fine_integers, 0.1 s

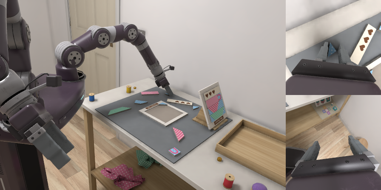R 286 -382 1096, 67 -12 -73, 31 -85 43, 94. L 531 565 829, 53 13 -84, 24 -97 0, 35. Base. Camera 486 -745 1432, -9 90 -44, 99 12 5
28582,-38169,109616,25901,6565,9558,9400,53114,56489,82924,-29265,-3658,-8726,3513,0,0,0

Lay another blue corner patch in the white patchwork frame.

28585,-38161,109617,25903,6559,9574,9400,53112,56497,82884,-29262,-3658,-8728,2213,0,0,1
